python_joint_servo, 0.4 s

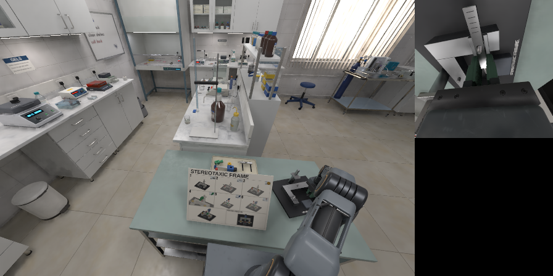R joints 39 70 58 0 52 -147, 521 -375 64, 0 -1 -100, -95 -31 0, 13. Torso joints 592. Base. Camera 25 177 830, 77 10 -63, 13 -99 0
arm.servo_j([0.682, 1.217, 1.017, -0.007, 0.902, -2.569])
arm.gripper.move(0.013)
torso.move(0.592)
base.move(0.000, 0.000, 0.000)

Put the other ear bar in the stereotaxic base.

arm.gripper.move(0.024)
